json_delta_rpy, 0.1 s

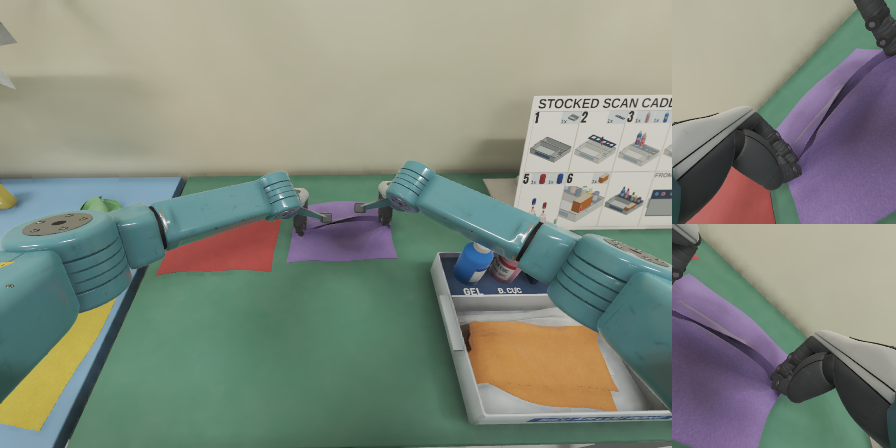R 625 -115 33, 0 0 -100, 100 -2 0, 0, tips 15 41 123, 22 49 125, 4 52 123. L 623 83 15, 1 0 -100, -100 3 -1, 1, tips 16 -26 123, 20 -40 122, 6 -43 123. Base. Head 0 49. Camera 133 0 577, 66 0 -75, 0 -100 0

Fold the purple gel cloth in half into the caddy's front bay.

{"left": {"grip": 0.00}}
